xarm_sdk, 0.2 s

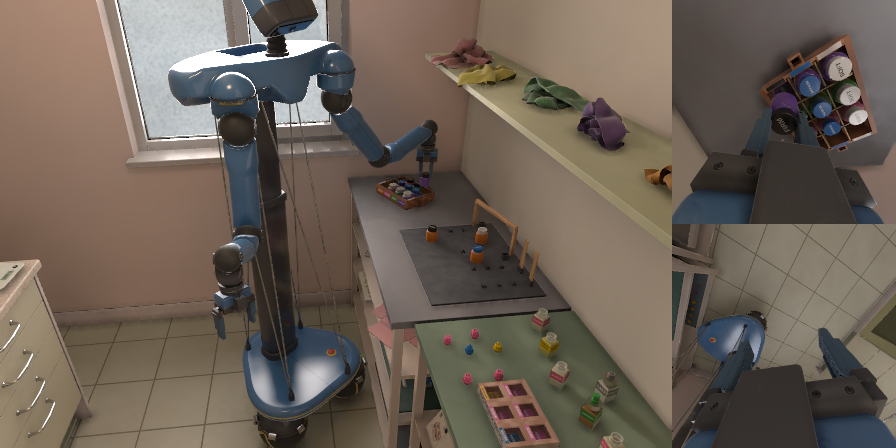R 336 -470 992, 5 -5 -100, 0 -100 5, 94. L 123 756 998, 0 1 -100, -83 -56 0, 35. Base. Camera 1309 -1026 1947, -61 61 -50, 71 70 -2
right.set_servo_cartesian([335.8, -470.1, 992.2, 177.2, -2.9, 0.1])
right.set_gripper_position(850)
left.set_servo_cartesian([123.2, 756.4, 998.0, -180.0, 0.4, -55.7])
left.set_gripper_position(317)
base.move(0.0, 0.0, 0.0)

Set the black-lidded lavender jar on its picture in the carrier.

right.set_servo_cartesian([335.9, -470.4, 992.0, 177.2, -2.9, 0.1])
left.set_servo_cartesian([125.3, 756.3, 984.7, -180.0, 0.4, -56.2])
left.set_gripper_position(0)
base.move(0.1, -0.1, 0.0)
